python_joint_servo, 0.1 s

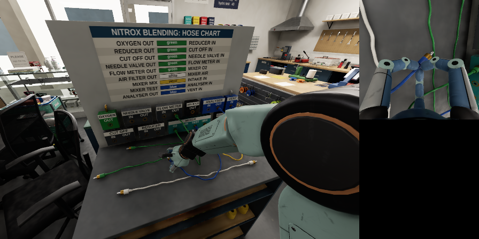R joints -3 7 119 41 17 0, 500 83 40, 48 24 -85, 76 -59 27, 8, tips 0 -10 133, 11 7 129, -11 7 132. Torso joints 149. Base. Head -17 32. Camera 69 183 562, 81 -25 -53, -30 -95 0
arm.servo_j([-0.061, 0.120, 2.068, 0.723, 0.302, -0.003])
arm.gripper.move(0.008)
arm.move_thumb(0.000, -0.010, 0.133)
arm.move_index(0.011, 0.007, 0.129)
arm.move_middle(-0.011, 0.007, 0.132)
torso.move(0.149)
base.move(0.000, 0.000, 0.000)
head.move(-0.303, 0.553)

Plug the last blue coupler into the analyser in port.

arm.servo_j([-0.061, 0.009, 2.054, 0.459, 0.396, 0.305])
arm.gripper.move(0.000)
arm.move_thumb(0.000, -0.001, 0.127)
arm.move_index(0.007, 0.004, 0.126)
arm.move_middle(-0.001, 0.000, 0.124)
